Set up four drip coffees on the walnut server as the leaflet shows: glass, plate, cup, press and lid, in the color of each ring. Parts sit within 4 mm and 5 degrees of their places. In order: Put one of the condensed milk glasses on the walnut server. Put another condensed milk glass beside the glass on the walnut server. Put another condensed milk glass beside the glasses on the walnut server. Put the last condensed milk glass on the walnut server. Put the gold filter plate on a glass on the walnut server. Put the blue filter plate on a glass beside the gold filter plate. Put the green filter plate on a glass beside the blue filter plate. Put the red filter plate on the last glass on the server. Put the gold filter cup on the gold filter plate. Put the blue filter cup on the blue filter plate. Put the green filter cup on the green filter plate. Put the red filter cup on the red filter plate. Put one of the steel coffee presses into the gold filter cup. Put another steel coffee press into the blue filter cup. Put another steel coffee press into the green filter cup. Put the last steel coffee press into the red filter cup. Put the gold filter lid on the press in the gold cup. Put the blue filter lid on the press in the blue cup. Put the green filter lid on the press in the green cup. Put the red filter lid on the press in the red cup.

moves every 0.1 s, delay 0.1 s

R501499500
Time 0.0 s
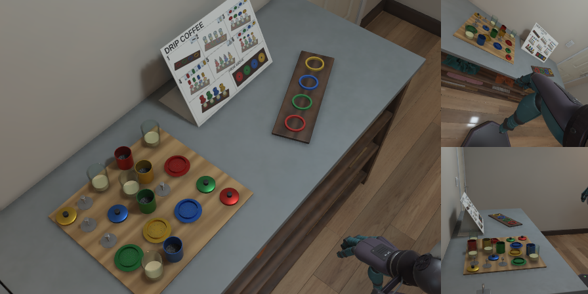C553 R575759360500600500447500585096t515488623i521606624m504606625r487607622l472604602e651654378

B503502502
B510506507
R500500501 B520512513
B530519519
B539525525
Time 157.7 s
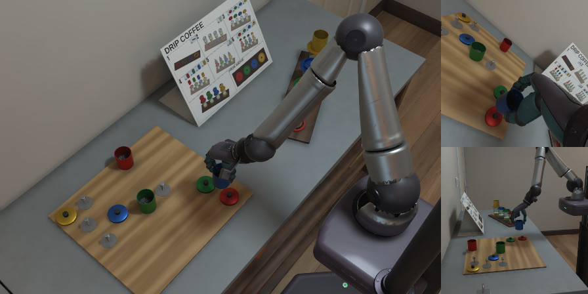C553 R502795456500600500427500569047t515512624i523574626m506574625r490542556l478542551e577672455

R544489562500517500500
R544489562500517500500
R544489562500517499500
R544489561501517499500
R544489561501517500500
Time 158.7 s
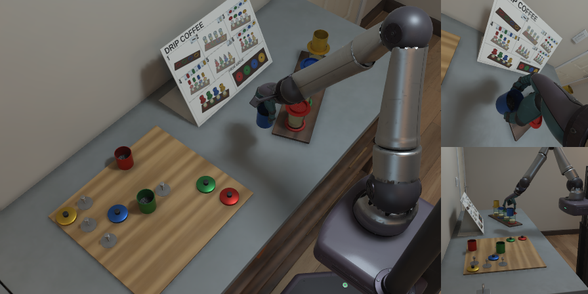C553 R535788504500600500464500593047t515512624i523574626m506574625r490543556l478542551e594666450

R544489561501516500500
R543489561501515500500
R544489561500514500500
R544489561500514500500e522516519
R544489561500513500500e524519521
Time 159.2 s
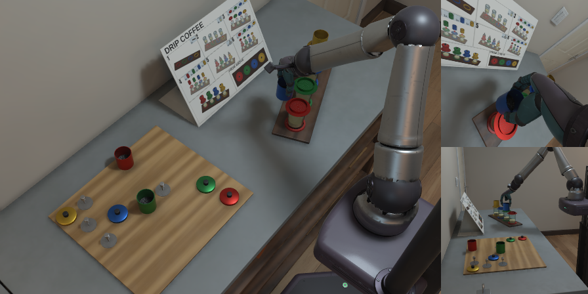C553 R553783532500600500487500599047t515512624i523574626m506574625r490543556l478542551e602671456

R543490561501513500500e524523522
R543491561501512500500e522526523
R542494559501510500500
R540498556501509500500
R535505547500507500500
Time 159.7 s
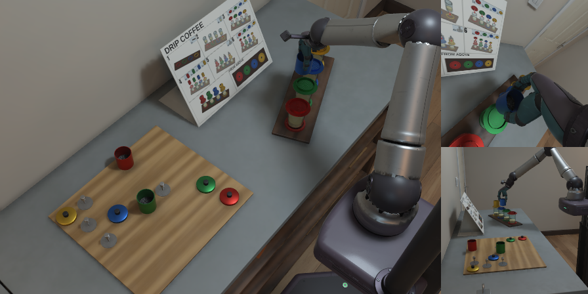C553 R570780557500600500503500600047t515512624i523574626m506574625r490543556l478542551e611681466

R527513536500505500500
R517517523501503500500
R509517511
R503512503
R501506500
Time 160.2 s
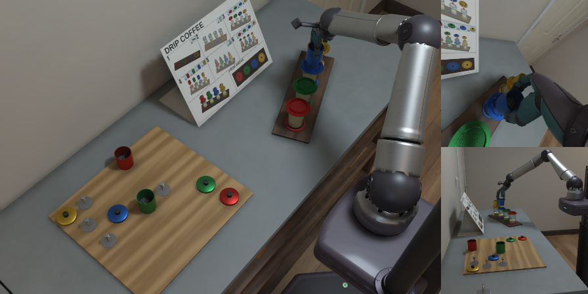C553 R579785569500600500509500600047t515512624i523574626m506574625r490543556l478542551e612689472

hold
hold
hold
R500499498
hold
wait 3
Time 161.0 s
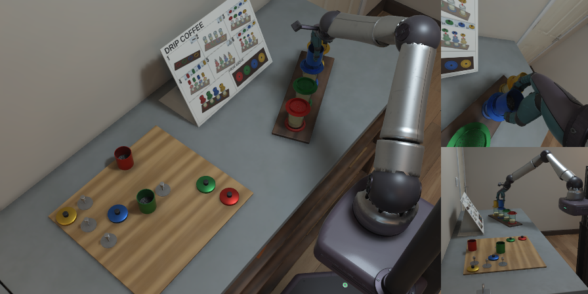C553 R579787569500600500509500600047t515512624i523574626m506574625r490543556l478542551e612689472

R499499497
hold
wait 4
R499501498
R498503498
R498505498t502516498i500493499m500491497
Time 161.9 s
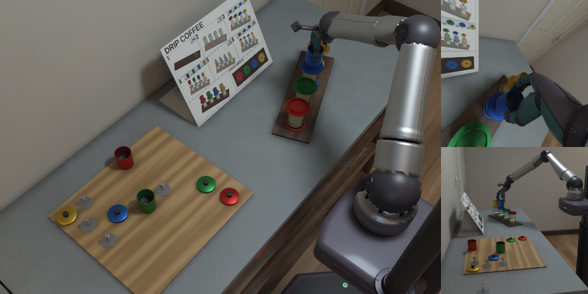C553 R579787569500600500509500600047t515512624i523574626m506574625r490543556l478542551e611689472

R499505499e502505504
R500505499e503505504
R500505499e502505503
R501506499500500500500e499504503
R500506499
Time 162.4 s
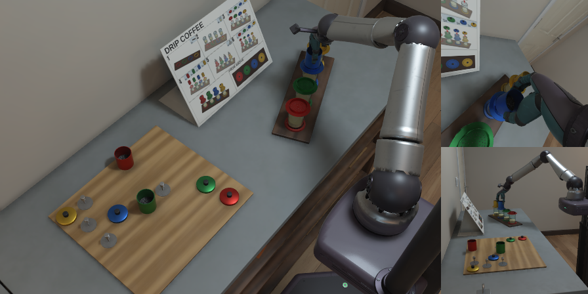C553 R578790569500600500509500600047t516512625i524574626m506573625r490543556l478542551e612691473

R500506499
R500504499
hold
hold
hold
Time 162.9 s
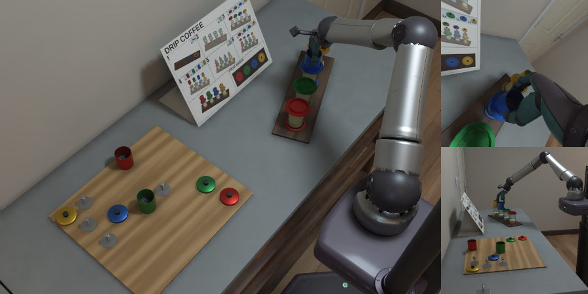C553 R578792569500600500509500600047t516512625i524574626m506573625r490543556l478542551e611692474

Rt500513499i499494499m500493498
Rt500505500i500498500m500497500
Rt500499500i500501500m500501500
Rt500497500i500503500m500503500
Rt500496500i500505500m500505500
Rt500492500i500512500m500512500r500498503l500500502
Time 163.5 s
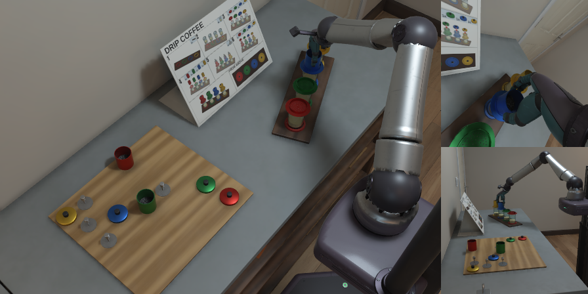C553 R578792569500600500509500600053t516509625i524577626m506577625r490543556l478542551e611692474

Rt500496500i500510500m500510500r500498506l501498505
Rt499500500i500506500r500499504l501497505
R500496499i500502500m500503500r500501505l501498505
R500491499r500500505l500500503
R500480498m500501500l500500502
